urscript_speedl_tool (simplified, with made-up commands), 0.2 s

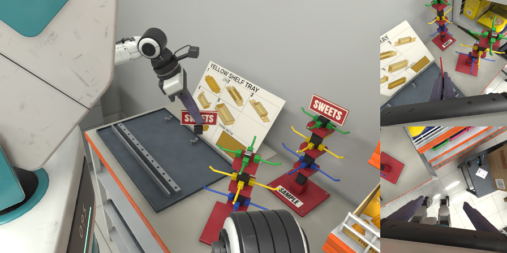R 72 487 143, 0 100 0, -1 0 -100, 128. L 44 474 711, 50 87 1, 2 0 -100, 4. Base. Camera 763, 2 58 82, 100 -4 0

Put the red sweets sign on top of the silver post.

right: speedl(in_tool([0.000, 0.000, 0.000, 0.00, 0.00, 0.00]), a=5)
right: rq_move(0)
left: speedl(in_tool([0.194, 0.224, -0.045, -0.27, -0.01, 0.45]), a=5)
left: rq_move(255)
set_base([0.000, 0.000, 0.00])
